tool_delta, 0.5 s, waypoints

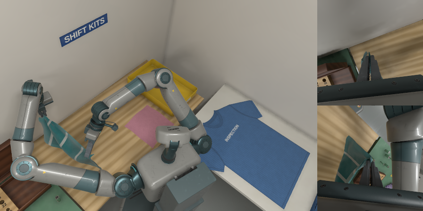R -222 1151 527, -26 87 -42, -13 -47 -87, 3. L -493 1152 744, -11 98 14, 79 0 62, 5. Base. Camera 2253, 9 80 59, 99 -11 0

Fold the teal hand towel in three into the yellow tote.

R501499499499500501497 L499500499500500500495 B500500500
